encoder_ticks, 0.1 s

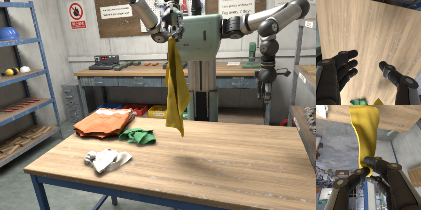R joints 135 18 -104 98 -67 5 69, 625 3 1369, 62 17 -76, -26 97 0, 1, tips 0 -5 143, 23 0 143, 0 14 148, -23 1 144. L joints 120 60 -129 105 -74 11 -44, 495 392 1064, 0 0 -100, 100 9 0, 45, tips 0 32 145, 23 -31 146, 0 -31 147, -23 -31 147. Torso joints 850. Base. Camera 1663 291 1449, -89 -33 -33, -32 94 -8
3584,2251,859,3162,1285,2108,2834,1,0,-5,143,23,0,143,0,14,148,-23,1,144,3413,2730,580,3242,1205,2170,1552,45,0,32,145,23,-31,146,0,-31,147,-23,-31,147,850,0,0,2048

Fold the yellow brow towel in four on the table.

3584,2251,860,3162,1285,2108,2834,0,0,6,137,23,0,143,0,-2,142,-23,0,143,3413,2730,580,3243,1205,2169,1552,44,0,31,145,23,-31,146,0,-31,147,-23,-31,147,850,0,0,2048
